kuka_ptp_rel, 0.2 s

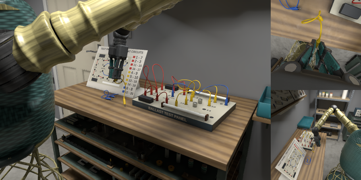R joints 117 23 70 120 -57 -75 -110, 499 49 185, -25 -6 -97, 25 -97 0, 11. Torso joints 637. Base. Camera 55 -824 441, 51 79 -33, 84 -55 -2

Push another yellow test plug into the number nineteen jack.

PTP_REL {A1 1.73, A2 3.29, A3 -1.27, A4 1.48, A5 -0.14, A6 0.85, A7 2.77}
GRIP(0.0)
